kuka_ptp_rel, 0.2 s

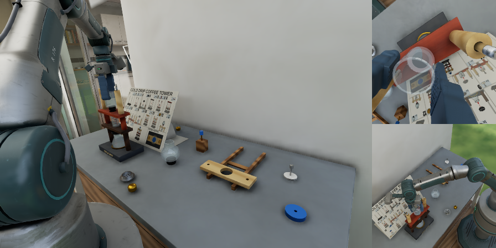R joints -41 39 65 -1 75 101, 533 434 274, 1 -1 -100, 86 50 0, 51. Torso joints 84. Base. Camera -23 -320 423, 79 51 -34, 52 -85 -7

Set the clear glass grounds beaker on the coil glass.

PTP_REL {A1 -0.02, A2 0.09, A3 0.58, A4 0.00, A5 -0.68, A6 0.02}
GRIP(44.4)
